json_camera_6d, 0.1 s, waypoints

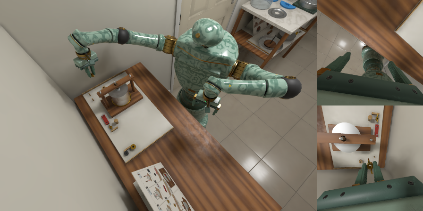R -382 -180 915, -6 59 80, -60 62 -50, 18. L 251 15 895, 3 49 87, -87 -41 26, 110. Base. Camera 1004, -2 -49 -87
{"right": {"position": [-0.382, -0.180, 0.915], "rotation": [0.797, 0.511, -0.322, -0.601, 0.621, -0.503], "gripper": 0.018}, "left": {"position": [0.251, 0.015, 0.895], "rotation": [-0.487, 0.769, -0.414, -0.873, -0.413, 0.261], "gripper": 0.110}, "base": [0.000, 0.000, 0.000]}

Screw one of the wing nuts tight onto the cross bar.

{"right": {"position": [-0.379, -0.177, 0.914], "rotation": [0.738, 0.575, -0.354, -0.671, 0.573, -0.470], "gripper": 0.000}, "left": {"position": [0.252, 0.015, 0.896], "rotation": [-0.494, 0.763, -0.417, -0.869, -0.418, 0.264], "gripper": 0.110}, "base": [0.000, 0.000, 0.001]}
